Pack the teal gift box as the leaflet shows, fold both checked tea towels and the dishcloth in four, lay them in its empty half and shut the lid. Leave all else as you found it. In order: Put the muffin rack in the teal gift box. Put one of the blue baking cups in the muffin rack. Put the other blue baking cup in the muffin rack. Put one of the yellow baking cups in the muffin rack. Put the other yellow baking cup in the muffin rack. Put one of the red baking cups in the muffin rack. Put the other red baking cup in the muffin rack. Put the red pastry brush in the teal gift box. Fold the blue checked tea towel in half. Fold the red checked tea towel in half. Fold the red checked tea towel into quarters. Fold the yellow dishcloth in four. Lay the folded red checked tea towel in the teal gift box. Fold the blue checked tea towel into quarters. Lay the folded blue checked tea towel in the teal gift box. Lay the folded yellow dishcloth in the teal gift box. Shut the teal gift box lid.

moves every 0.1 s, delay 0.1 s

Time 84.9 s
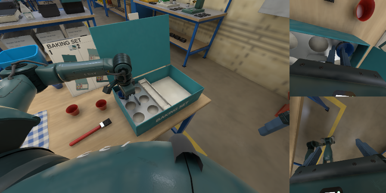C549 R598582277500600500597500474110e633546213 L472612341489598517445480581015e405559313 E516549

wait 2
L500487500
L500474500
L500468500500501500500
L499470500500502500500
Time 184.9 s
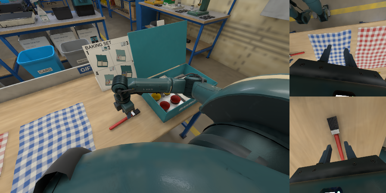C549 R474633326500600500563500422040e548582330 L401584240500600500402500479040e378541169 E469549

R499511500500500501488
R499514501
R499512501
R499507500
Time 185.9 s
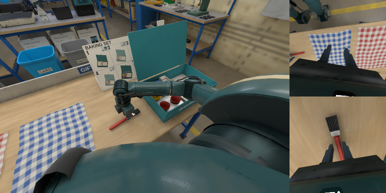C549 R473639326499600500563500422028e549584329 L401584240500600500402500479040e378541169 E469549

R500504500501499499500
R500504500
R500504500500500500500
R500503500
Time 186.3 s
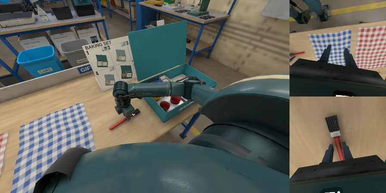C549 R473640326500600501564500423028e548584328 L401584240500600500402500479040e378541169 E469549

hold
R500500500
R500500500
hold
R500500500500500500472
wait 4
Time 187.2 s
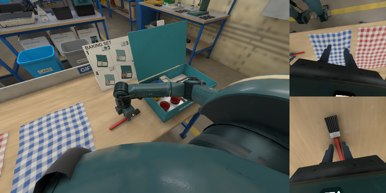C549 R473641326500600500563500423028e548584328 L401584240500600500402500479040e378541169 E469549

hold
hold
hold
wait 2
R500489500
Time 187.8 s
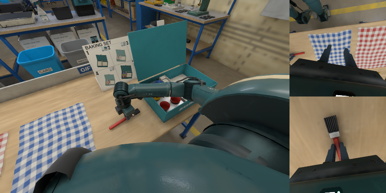C549 R473641326500600500563500423015e548584328 L401584240500600500402500479040e378541169 E469549

R500477500
R500468500
R501464500500499500500
R502464501500496500500
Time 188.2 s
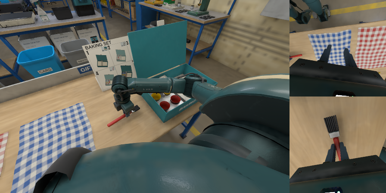C549 R473631326500600500563501423015e548581330 L401584240500600500402500479040e378541169 E469549

R504467502500492499500
R508470506500487499500
R514472510500484500500
R520475513500483500500e520475508
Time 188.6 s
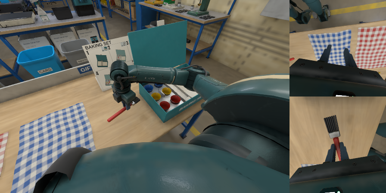C549 R476616328500600501574500433015e549575334 L401584240500600500402500479040e378541169 E469549

R523479515500482500500
R524486516499483500500
R524492516499483499500
R524496517500483499500
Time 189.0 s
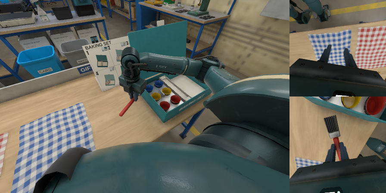C549 R486609335500600500589500455015e559566336 L401584240500600500402500479040e378541169 E469549

R525498518501483500500
R527500518501483500500
R528501519500483500500
R530501521500482500500
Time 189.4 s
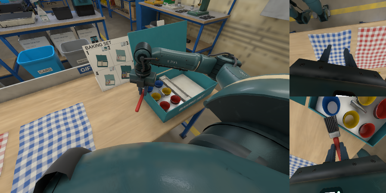C549 R499608344500600500598500483015e573561333 L401584240500600500402500479040e378541169 E469549

R531500521500482500500
R532500521500483499500
R532501522501483499500
R532501522501483500500
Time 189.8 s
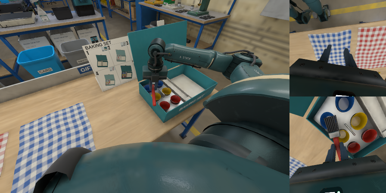C549 R513608354500600500600500509015e583557329 L401584240500600500402500479040e378541169 E469549

R532501522500483500500
R532501522500482500500
R531502522501483499500
R530504521501485499500
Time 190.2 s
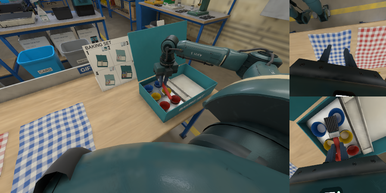C549 R526609364500600500594500535015e591554325 L401584240500600500402500479040e378541169 E469549

R529507520500487500500
R529513521500489500500
R527518521500490500500
R521517516500493499500
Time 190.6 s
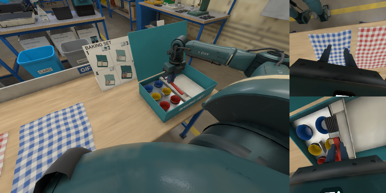C549 R539614373500600500586500551015e594553322 L401584240500600500402500479040e378541169 E469549

R514513511501496499500
R507506506501497500500
hold
R500500500
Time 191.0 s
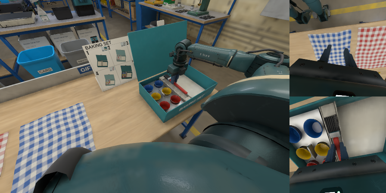C549 R543618376500600500584500555015e594554322 L401584240500600500402500479040e378541169 E469549

hold
hold
R500504499
R500507499
R499509500
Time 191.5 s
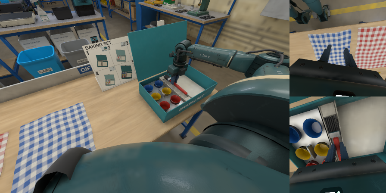C549 R543619376500600500584500555015e594554322 L401584240500600500402500479040e378541169 E469549

R499508500
R500505499
hold
hold
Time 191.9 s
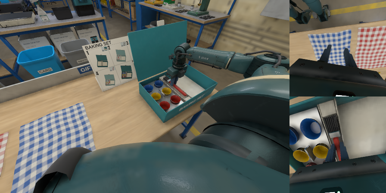C549 R543622375500600500584500555015e594555322 L401584240500600500402500479040e378541169 E469549

R500500500
hold
R500502500
R500504500
R500504500
R500504500
